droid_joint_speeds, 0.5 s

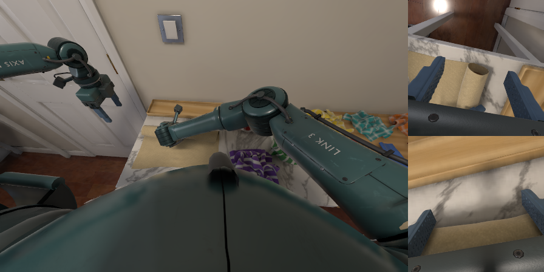R joints 79 -21 -123 66 -143 69 -66, 507 158 879, 76 2 -65, 2 -100 -1, 110. L joints 114 68 -124 98 -82 77 -62, 449 394 1003, 1 -1 -100, 100 2 1, 76. Torso joints 457. Base. Head 6 54. Camera 102 7 1375, 58 6 -81, 10 -100 0

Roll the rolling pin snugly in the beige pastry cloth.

[0.04, 0.01, 0.02, 0.16, 0.00, 0.11, 0.08, 0.00, 0.00, 0.00, 0.00, 0.00, 0.00, 0.00, 0.00, 0.31, 0.000, 0.000, 0.000, 0.000, 0.00, 0.00]
